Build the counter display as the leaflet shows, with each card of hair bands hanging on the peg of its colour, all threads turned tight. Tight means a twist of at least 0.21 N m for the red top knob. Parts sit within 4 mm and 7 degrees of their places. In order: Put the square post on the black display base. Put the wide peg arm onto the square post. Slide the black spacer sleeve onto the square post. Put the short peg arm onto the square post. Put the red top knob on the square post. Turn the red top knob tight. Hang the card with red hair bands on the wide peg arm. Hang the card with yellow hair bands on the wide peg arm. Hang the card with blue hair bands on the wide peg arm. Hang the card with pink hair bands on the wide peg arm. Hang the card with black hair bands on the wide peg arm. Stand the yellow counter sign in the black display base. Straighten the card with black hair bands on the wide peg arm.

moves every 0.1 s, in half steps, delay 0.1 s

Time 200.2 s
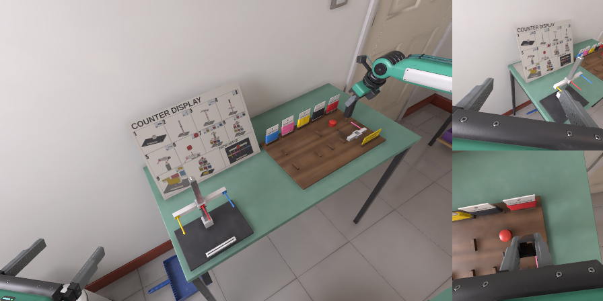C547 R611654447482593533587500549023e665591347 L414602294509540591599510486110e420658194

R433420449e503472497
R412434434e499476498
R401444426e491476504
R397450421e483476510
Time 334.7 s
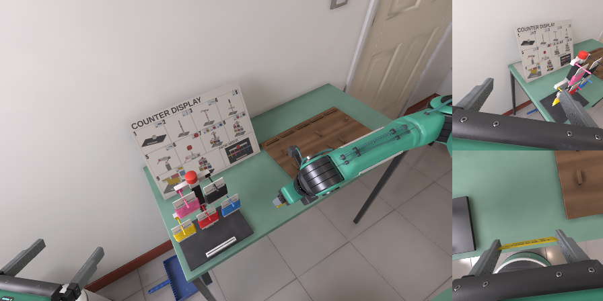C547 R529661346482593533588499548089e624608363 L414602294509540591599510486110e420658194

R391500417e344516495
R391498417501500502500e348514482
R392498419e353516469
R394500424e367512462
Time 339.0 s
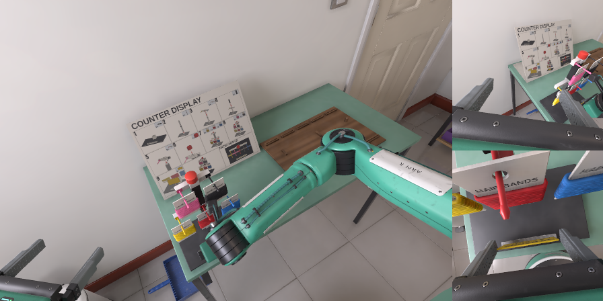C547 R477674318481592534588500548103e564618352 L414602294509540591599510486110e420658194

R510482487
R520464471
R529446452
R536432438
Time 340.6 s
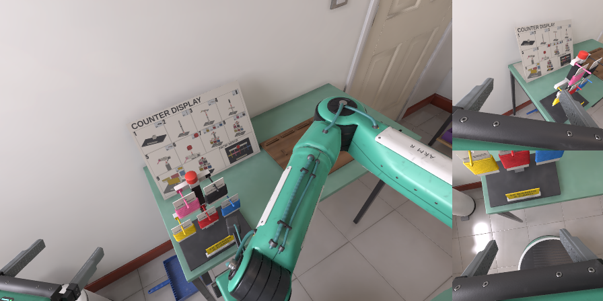C547 R491646292482592534588500548103e554591350 L414602293509540591599510486110e420658194

R503468503500500500463e504440498
R501446517e518440507
R499432538499498498500e536452517
R499422566e553464525
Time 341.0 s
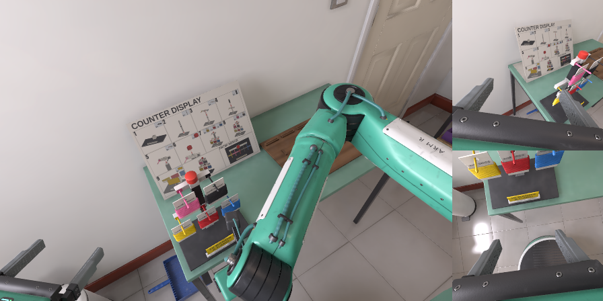C547 R491640294482592534588500548078e555582350 L414602293509540591599510486110e420658194

R496420585499496498500e562468527
R492426591e561470523
R487436584499498498500e549476518
R483456571e531488510
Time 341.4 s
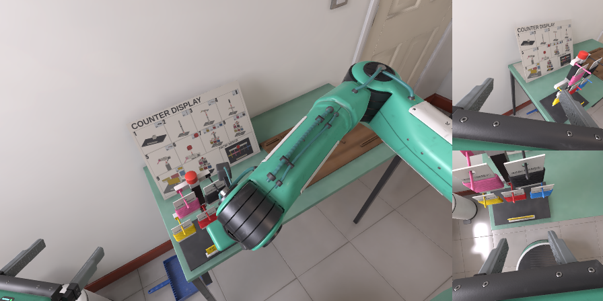C547 R490623310482593533587499550066e567574356 L414602294509540591599510486110e420658194

R482474558e518496507
R483488545500500500500e511498504
R488496532e505500502
R495498518e503506503
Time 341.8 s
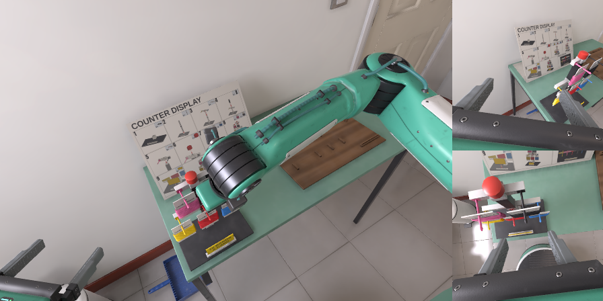C547 R485617324483593532586498550066e572572357 L414602293509540591599510486110e420658194

hold
hold
hold
hold
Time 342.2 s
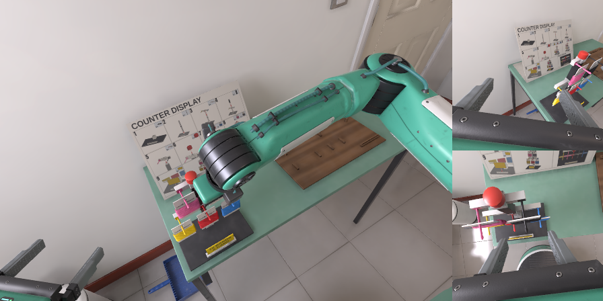C547 R484617326483593532586499550066e573573357 L414602294509540591599510486110e420658194

hold
R503500497
hold
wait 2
R498506510
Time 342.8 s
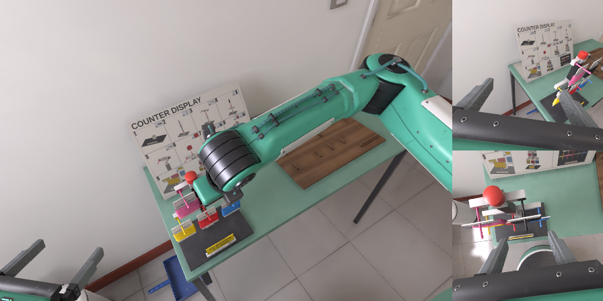C547 R484617326483593532586498550066e573573357 L414602293509540591599510486110e420658194

R491514519
R486518528
R483516531
R486512528
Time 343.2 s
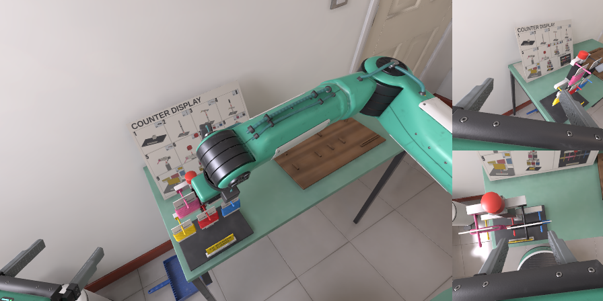C547 R482620330483593532586498550066e572575358 L414602294509540591599510486110e420658194

R490508522
R496504511
hold
hold
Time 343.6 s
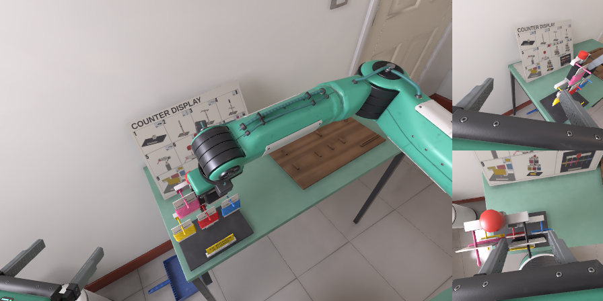C547 R479622335483593532586498550066e572577358 L414602294509540591599510486110e420658194

R504498498500500500492
hold
R503498501500500500492
hold
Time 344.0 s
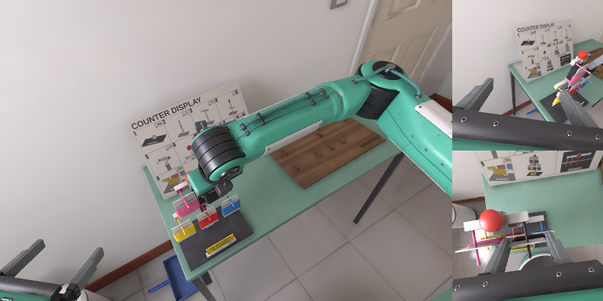C547 R479622334483593532586498550058e572577358 L414602293509540591599510486110e420658194

R502498499500500500492
hold
hold
R501498502
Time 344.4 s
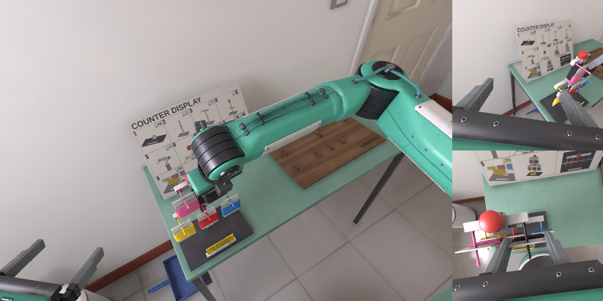C547 R479622335484593532586498550055e572577358 L414602293509540591599510486110e420658194

R500496504
R500498504
hold
hold
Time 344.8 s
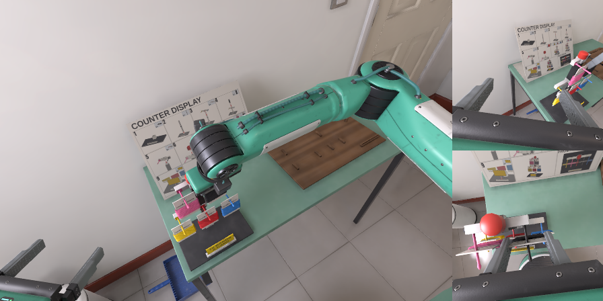C547 R479622336484593532586498550055e572577358 L414602294509540591599510486110e420658194

hold
R504496498501500502511
hold
R502498499
hold
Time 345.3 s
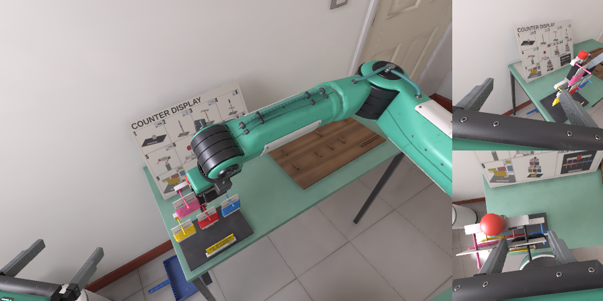C547 R479622336483593532586499550066e572577358 L414602293509540591599510486110e420658194

R507496490
R514490478
R527484457e501484497
R541480429499500498500
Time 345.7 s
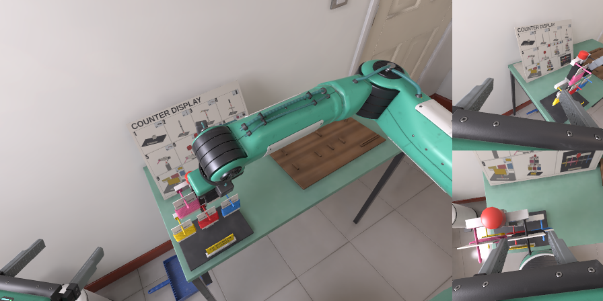C547 R480621332483593532586499550066e572577358 L414602294509540591599510486110e420658194

R552488409
R555506401
R557520401
R554526404e474500490
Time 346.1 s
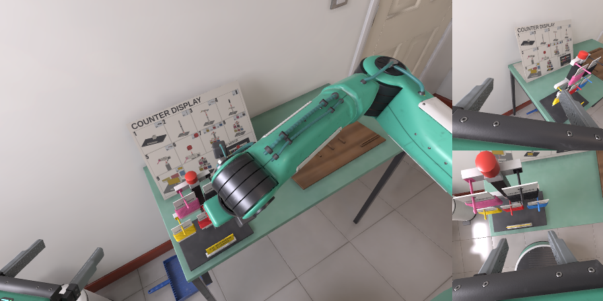C547 R491621313483593532586498550066e571574357 L414602293509540591599510486110e420658194

R546522421e475488487
R532514444e483470486
R519508468e493468490
R510504487
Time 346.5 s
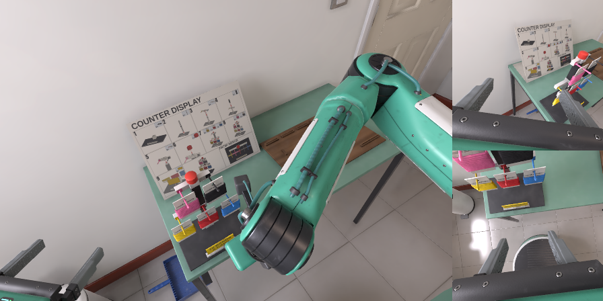C547 R499625299483593532586498550066e566570354 L414602293509540591599510486110e420658194

R505500498
hold
hold
hold
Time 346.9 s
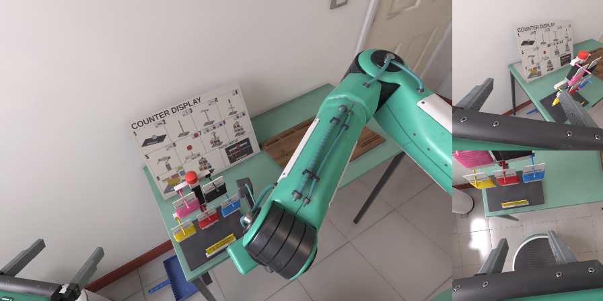C547 R499625298484593532586498550066e566568353 L414602294509540591599510486110e420658194

hold
hold
hold
hold
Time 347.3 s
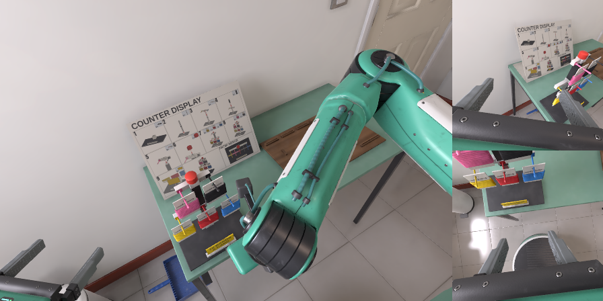C547 R499625298484593532586498550066e566568353 L414602293509540591599510486110e420658194

hold
hold
hold
hold
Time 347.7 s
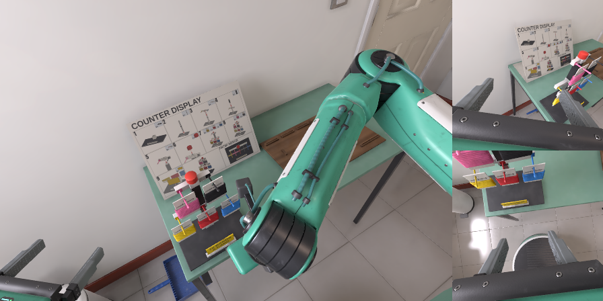C547 R499625298484593532586498550066e566568353 L414602294509540591599510486110e420658194

done
